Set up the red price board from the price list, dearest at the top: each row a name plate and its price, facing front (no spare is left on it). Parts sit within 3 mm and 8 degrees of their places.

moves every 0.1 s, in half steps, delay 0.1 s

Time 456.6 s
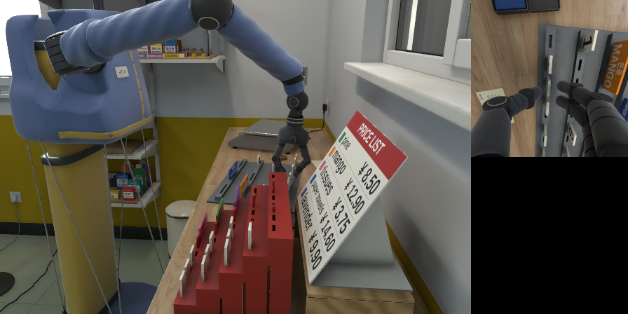C518 R547623594493600502403493524026t500475676i515523679m485523678e479482532

R498520501t500504500i500494499
R498526501m500496500
R498524501t500504500i500495500m500495500
R498518501t500504500i500496500
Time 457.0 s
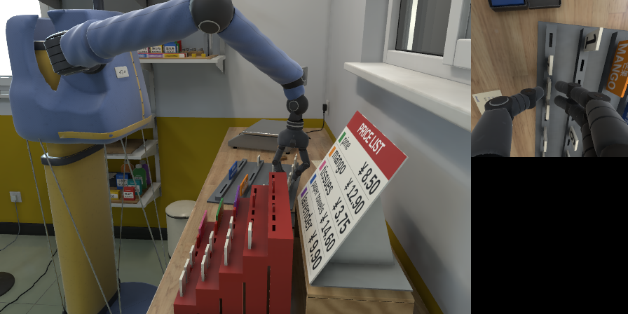C518 R547627594493600502403493524018t500478676i515518678m485520678e479485532

R498508501i500496500m500496500
R498502504t500504500i500495500m500495500
R498498504
Rt500504500i500496500m500495500
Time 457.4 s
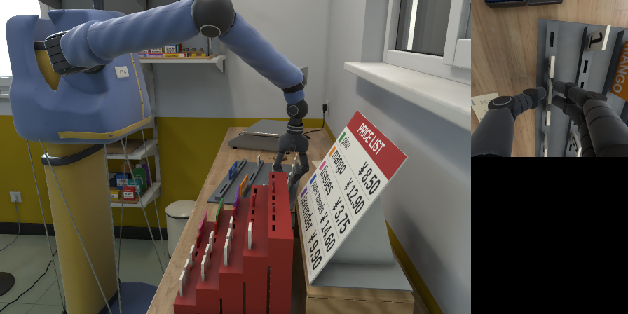C518 R547630594493600502403493524009t500483676i515514678m485515678e480487532

Rt500504500i500495500m500495500
Rt500499500i500495500m500495500
Rt500504498i500497498m500497498
R498496501t500514493i500490495m500490495
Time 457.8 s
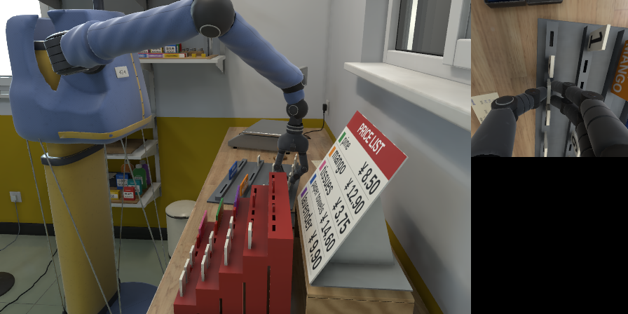C518 R547630594493600502403493524003t500484677i515510679m485510679e480487532

R498492501t500525488i500484492m500485492
R499484503t500525487i500482491m500482491
R498476504i500481491
R497464502e498480504
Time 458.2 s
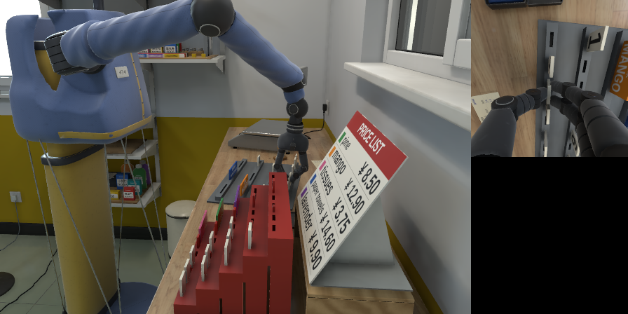C518 R547628594493600502403493524000t500487675i515509677m485509677e479486532

R497454499e494472501
R497440495500504500500
R489430485500510500500
R480424465500520500500
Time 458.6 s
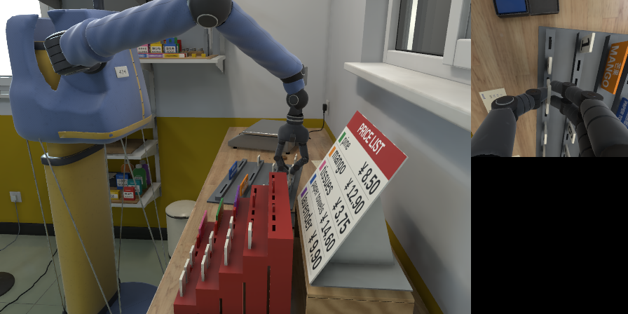C518 R547619593493600502403493525000t500487675i515509677m485510677e477480531

R471428445499528503500
R466448434499534503500e452478438
R465466435500536500500e455490438
R467478438500538500500
